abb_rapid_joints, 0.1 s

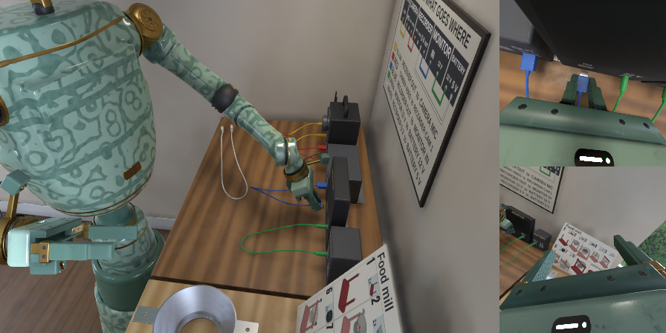R joints -14 41 20 141 -127 44 -58, 418 -272 1247, 87 49 -9, 44 -65 62, 110. L joints 35 28 -46 75 40 -78 76, 560 277 896, 46 16 -87, 31 -95 -1, 20. Torso joints 474. Base. Camera 744 -469 1632, -38 69 -62, 89 46 -3
T_ROB_R: MoveAbsJ [-14.0,40.9,20.5,140.6,-127.5,44.3,-58.1], vmax, fine, tool0;
T_ROB_R: g_MoveTo 110.0;
T_ROB_L: MoveAbsJ [35.3,27.8,-45.9,75.2,40.4,-78.4,76.2], vmax, fine, tool0;
T_ROB_L: g_MoveTo 19.8;
Set_torso [473.9];
Set_base [0.0,0.0,0.0];

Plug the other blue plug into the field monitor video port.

T_ROB_R: MoveAbsJ [-14.0,40.9,20.5,140.6,-127.4,44.3,-58.1], vmax, fine, tool0;
T_ROB_L: MoveAbsJ [36.1,27.2,-45.8,73.7,40.4,-78.2,76.0], vmax, fine, tool0;
T_ROB_L: g_MoveTo 0.0;
Set_base [0.0,-0.1,0.0];
